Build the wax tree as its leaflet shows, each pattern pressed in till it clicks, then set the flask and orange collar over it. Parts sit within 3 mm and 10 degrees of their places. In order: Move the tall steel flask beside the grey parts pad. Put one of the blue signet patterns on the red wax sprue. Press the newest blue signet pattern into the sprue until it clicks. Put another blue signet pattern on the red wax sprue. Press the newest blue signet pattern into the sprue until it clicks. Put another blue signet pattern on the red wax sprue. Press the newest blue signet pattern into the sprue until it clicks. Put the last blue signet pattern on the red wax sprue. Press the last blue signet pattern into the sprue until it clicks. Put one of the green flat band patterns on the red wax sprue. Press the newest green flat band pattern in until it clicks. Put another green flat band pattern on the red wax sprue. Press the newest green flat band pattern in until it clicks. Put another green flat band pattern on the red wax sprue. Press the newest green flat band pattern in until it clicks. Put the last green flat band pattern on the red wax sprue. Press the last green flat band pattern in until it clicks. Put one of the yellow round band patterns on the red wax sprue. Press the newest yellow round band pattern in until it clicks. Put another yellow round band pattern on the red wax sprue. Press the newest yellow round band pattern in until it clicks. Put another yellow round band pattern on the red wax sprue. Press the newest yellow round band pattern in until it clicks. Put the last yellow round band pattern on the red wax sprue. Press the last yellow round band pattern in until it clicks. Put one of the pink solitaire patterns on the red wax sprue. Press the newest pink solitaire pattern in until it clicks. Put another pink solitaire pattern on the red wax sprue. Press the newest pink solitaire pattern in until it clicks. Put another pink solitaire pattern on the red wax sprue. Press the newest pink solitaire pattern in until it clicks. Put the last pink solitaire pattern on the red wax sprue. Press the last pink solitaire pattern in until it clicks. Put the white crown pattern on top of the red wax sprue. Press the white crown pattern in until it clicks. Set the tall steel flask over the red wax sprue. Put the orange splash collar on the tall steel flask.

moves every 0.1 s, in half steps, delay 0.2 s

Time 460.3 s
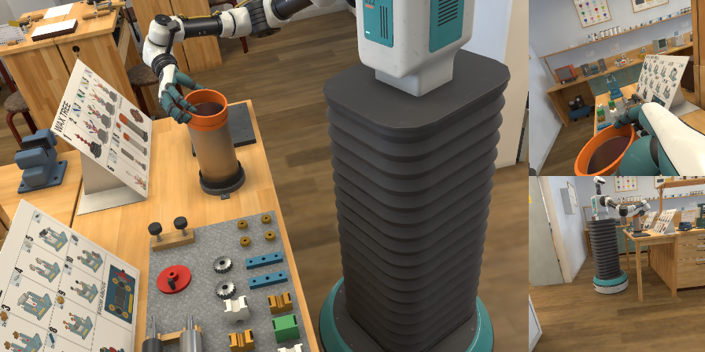C537 R437642511573555459462483409091t516489623i521589627m504601626r488597622l473593608e478626592

R501472497
hold
hold
Rt499516503
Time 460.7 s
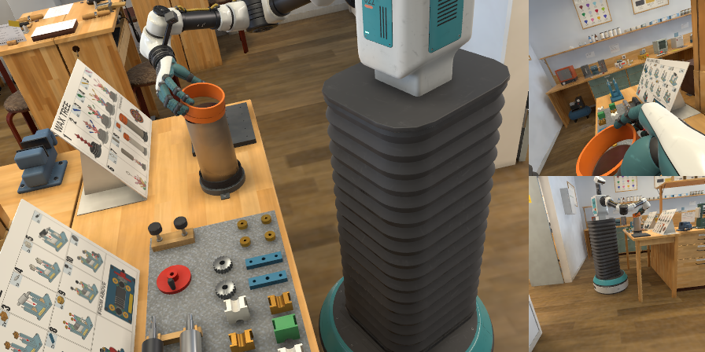C537 R437637510573555459462483409091t512489623i521589627m504601626r488597622l473593608e477623594

hold
R502500499498500496500
R502502499494500492500t500516504
R499506498491500487500
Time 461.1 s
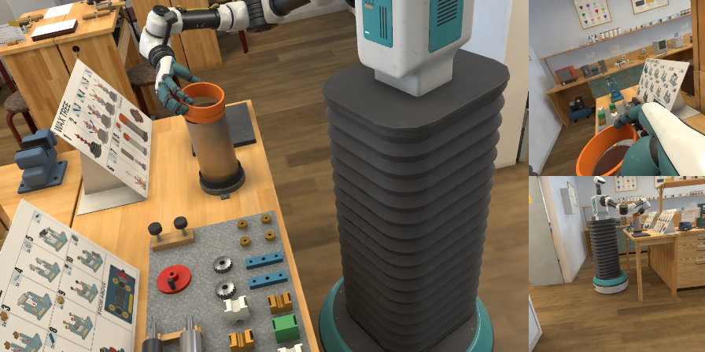C537 R437637510573555459462483409091t512489623i521589627m504601626r488597622l473593608e477623594

R499506498490498485500
R500506500490498485500t501516504r499498500
R502506499490500485500
R502506499490500485500
